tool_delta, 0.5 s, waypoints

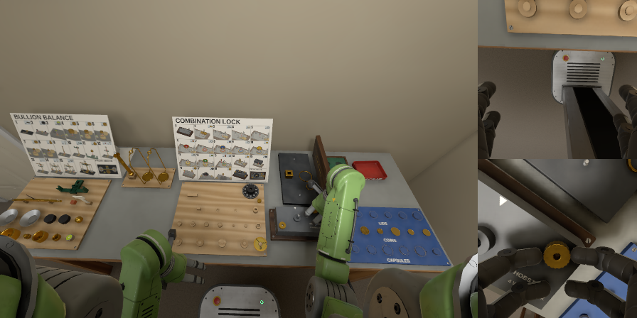R 300 728 290, 0 100 0, 82 0 57, 26, tips 19 -21 130, 18 20 131, -18 15 129, -18 -15 129. L -183 678 87, 0 100 0, 100 0 -2, 126, tips 18 74 147, 18 -74 147, -18 -74 147, -18 74 147. Base. Camera 799, 0 79 61, 100 0 0

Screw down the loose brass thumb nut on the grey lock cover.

R511517495500500366507t500497500i500505500m500509501r500492501 L500500500500500500500 B500500500
